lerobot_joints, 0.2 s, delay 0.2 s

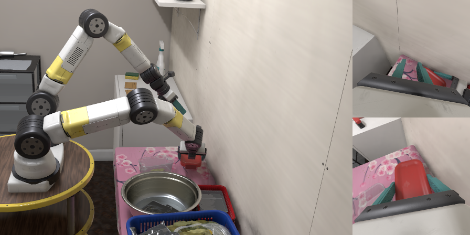R joints -3 69 20 71 27 30 86, 743 190 77, 15 68 -72, 98 -20 1, 97. L joints -2 26 -21 111 68 1 111, 706 338 257, 64 18 -75, 28 -96 0, 36. Camera 305 -1614 1063, 18 90 -39, 98 -16 7
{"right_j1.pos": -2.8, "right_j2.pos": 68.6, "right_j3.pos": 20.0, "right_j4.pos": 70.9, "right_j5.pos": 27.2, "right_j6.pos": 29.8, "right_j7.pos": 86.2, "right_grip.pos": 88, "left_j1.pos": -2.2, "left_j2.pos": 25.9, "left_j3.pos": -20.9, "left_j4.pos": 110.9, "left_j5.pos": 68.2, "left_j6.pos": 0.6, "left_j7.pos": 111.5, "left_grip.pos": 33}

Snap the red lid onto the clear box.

{"right_j1.pos": -4.3, "right_j2.pos": 58.1, "right_j3.pos": 22.1, "right_j4.pos": 92.7, "right_j5.pos": 35.6, "right_j6.pos": 5.2, "right_j7.pos": 92.7, "right_grip.pos": 80, "left_j1.pos": -2.1, "left_j2.pos": 25.9, "left_j3.pos": -20.8, "left_j4.pos": 110.9, "left_j5.pos": 68.2, "left_j6.pos": 0.6, "left_j7.pos": 111.5, "left_grip.pos": 33}
